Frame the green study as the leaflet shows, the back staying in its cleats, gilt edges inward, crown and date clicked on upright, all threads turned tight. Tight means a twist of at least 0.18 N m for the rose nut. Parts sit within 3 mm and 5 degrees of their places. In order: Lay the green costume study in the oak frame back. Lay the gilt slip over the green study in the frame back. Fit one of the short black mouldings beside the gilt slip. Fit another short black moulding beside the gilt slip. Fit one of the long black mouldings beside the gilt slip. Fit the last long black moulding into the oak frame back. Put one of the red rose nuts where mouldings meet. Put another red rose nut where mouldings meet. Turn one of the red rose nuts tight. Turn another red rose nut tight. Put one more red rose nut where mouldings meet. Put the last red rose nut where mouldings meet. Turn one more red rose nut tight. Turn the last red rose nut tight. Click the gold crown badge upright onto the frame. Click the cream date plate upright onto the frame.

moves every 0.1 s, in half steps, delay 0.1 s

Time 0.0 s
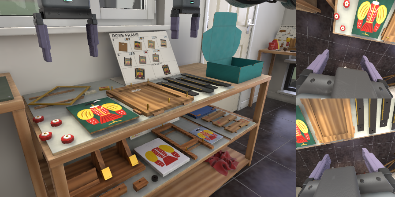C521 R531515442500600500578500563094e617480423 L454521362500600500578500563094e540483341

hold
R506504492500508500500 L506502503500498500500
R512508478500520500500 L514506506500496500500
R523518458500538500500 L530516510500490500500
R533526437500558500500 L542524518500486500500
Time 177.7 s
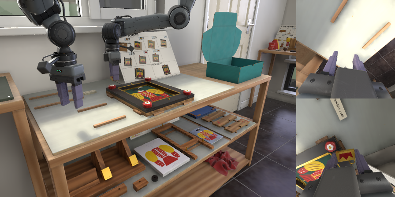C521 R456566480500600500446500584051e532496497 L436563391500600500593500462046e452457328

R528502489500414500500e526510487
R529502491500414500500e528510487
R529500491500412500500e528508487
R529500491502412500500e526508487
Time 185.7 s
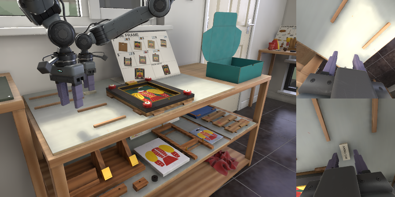C521 R425576469500600500438500578045e506483481 L436563391500600500593500462046e452457328

R500520500
R500512502
R500506500
hold
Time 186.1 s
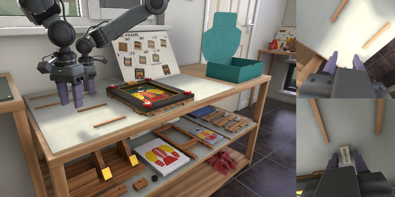C521 R425580469500600500437500578045e503480481 L436563391500600500593500462046e452457328

hold
R502500500500500500466
R502502500
hold
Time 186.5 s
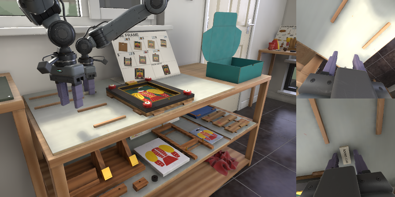C521 R425580469500600500437500578045e503480481 L436563391500600500593500462046e452457328

hold
hold
hold
hold
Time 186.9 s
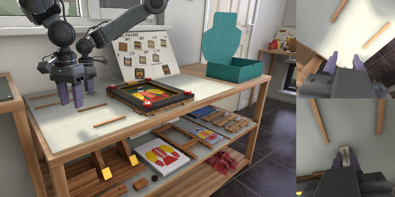C521 R425580469500600500437500578023e503480481 L436563391500600500593500462046e452457328

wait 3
R500490500
R500476500
R502458500
R506446499
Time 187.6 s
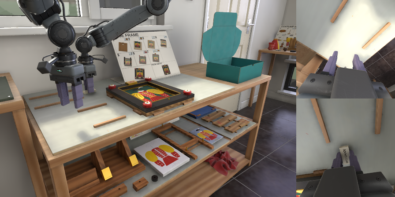C521 R425576469500600500437500578023e507484482 L436563391500600500593500462046e452457328

R519450493
R537462485
R564478474
R580492464
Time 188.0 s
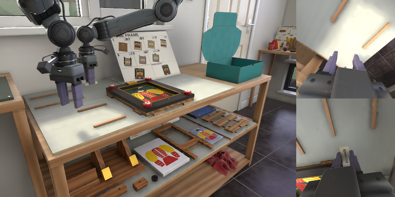C521 R431566466500600500437500578023e520492481 L436563391500600500593500462046e452457328

R589500461
R591502459
R591502461
R591502459
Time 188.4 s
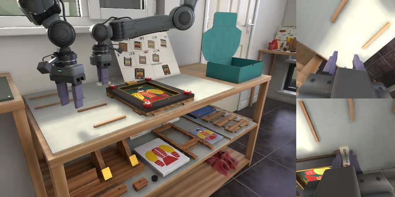C521 R450565458500600500437500578023e539499480 L436563391500600500593500462046e452457328

R591502461
R591502461
R589502461
R587500460
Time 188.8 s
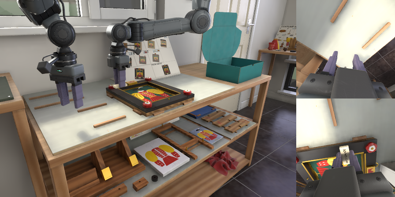C521 R470566449500600500437500578023e555501483 L436563391500600500593500462046e452457328

R589500459
R591502461
R589502461
R585502462
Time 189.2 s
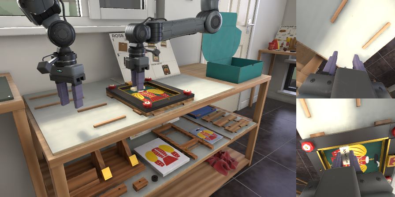C521 R490566440500600500437500578023e567501489 L436563391500600500593500462046e452457328

R576506467
R563512472
R537514483
R517514492
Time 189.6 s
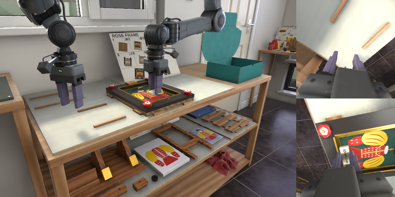C521 R506568433500600500437500578023e570500495 L436563391500600500593500462046e452457328

R506510499
hold
R500500500500502500500
hold
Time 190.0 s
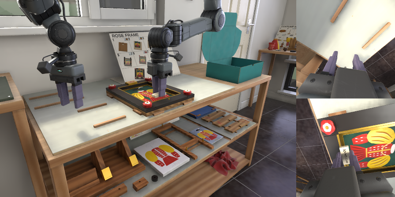C521 R507569433500600500437500578023e570500495 L436563391500600500593500462046e452457328

hold
R510500500
R524500496
R537502493
